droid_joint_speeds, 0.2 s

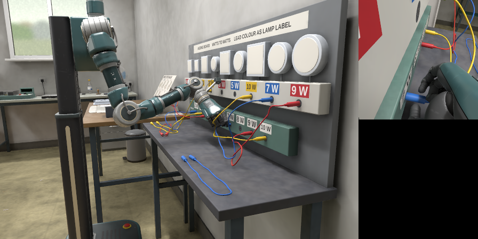R joints 12 13 -12 101 -29 -94 109, 553 -274 857, 49 -3 -87, -5 -100 0, 11, tips 18 28 107, 18 66 107, 6 44 72, -10 41 65, -22 39 60. Torso joints 751. Base. Camera 123 -1269 1085, 22 96 -18, 97 -23 -3

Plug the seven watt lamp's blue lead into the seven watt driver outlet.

[0.00, 0.00, 0.00, 0.00, 0.00, 0.00, 0.00, 0.89, 0.000, 0.000, 0.000, 0.000, 0.000, 0.000, 0.000, 0.000, 0.000, 0.000, 0.000, 0.007, 0.000, 0.000, 0.000, 0.000, -0.002, 0.001, 0.00]
